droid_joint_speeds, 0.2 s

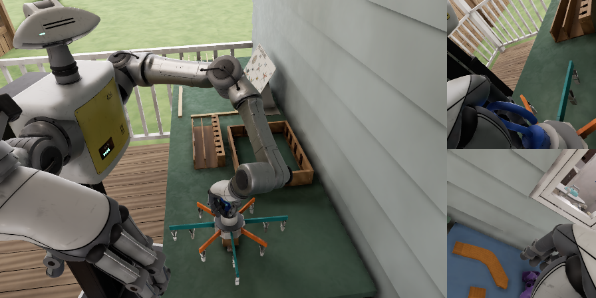R joints 6 97 43 112 99 -99 29, 441 -534 546, 0 0 -100, 100 0 0, 104, tips 9 -10 133, 25 112 135, 7 113 135, -11 113 131. L joints 99 10 -109 63 -46 93 26, 488 -79 148, -2 -1 -100, 85 -53 -1, 11, tips 16 -36 133, 23 -68 136, 6 -59 133, -11 -60 131. Torso joints 770. Base. Camera 615 -701 852, -16 79 -59, 98 17 -4

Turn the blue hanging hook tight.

[0.00, 0.02, -0.03, -0.01, 0.00, 0.03, -0.01, 0.00, 0.000, 0.000, 0.000, 0.000, 0.000, 0.000, 0.000, 0.000, 0.000, 0.000, 0.000, 0.000, 0.13, -0.17, -0.02, 0.01, -0.42, 0.18, -0.79, 1.00, 0.002, -0.008, -0.003, 0.001, -0.006, 0.003, 0.000, 0.000, 0.000, 0.000, 0.000, 0.000, 0.000, -0.001, -0.001, 0.00]
